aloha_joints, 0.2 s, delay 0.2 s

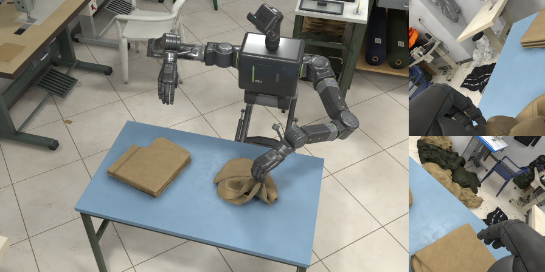R joints 100 84 -48 118 92 -91 28, 416 -368 325, 4 3 -100, 99 13 4, 96, tips 15 -12 123, 21 106 124, 4 106 125, -13 107 122, -28 104 102. L joints 86 29 -61 79 76 -60 -5, 656 66 182, 14 -15 -98, -65 73 -21, 0, tips 18 -49 121, 22 -62 126, 3 -54 124, -12 -51 122, -28 -53 109. Torso joints 172. Base. Camera 1862 186 1565, -69 -20 -70, -27 96 -1
[1.506, 0.511, -1.057, 1.382, 1.333, -1.050, -0.082, 0.00, 0.018, -0.049, 0.121, 0.022, -0.062, 0.126, 0.003, -0.054, 0.124, -0.012, -0.051, 0.122, -0.028, -0.053, 0.109, 1.738, 1.459, -0.833, 2.065, 1.609, -1.588, 0.492, 1.00, 0.015, -0.012, 0.123, 0.021, 0.106, 0.124, 0.004, 0.106, 0.125, -0.013, 0.107, 0.122, -0.028, 0.104, 0.102, 0.172, 0.000, 0.000, 0.000]

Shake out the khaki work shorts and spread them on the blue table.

[1.572, 0.568, -1.035, 1.497, 1.284, -1.078, 0.084, 0.00, 0.021, -0.079, 0.101, 0.019, -0.034, 0.114, 0.005, -0.045, 0.119, -0.012, -0.051, 0.122, -0.028, -0.053, 0.109, 1.717, 1.506, -0.821, 2.108, 1.660, -1.460, 0.453, 1.00, 0.015, -0.012, 0.123, 0.021, 0.106, 0.124, 0.004, 0.106, 0.125, -0.013, 0.107, 0.122, -0.028, 0.104, 0.102, 0.171, 0.000, 0.000, 0.000]
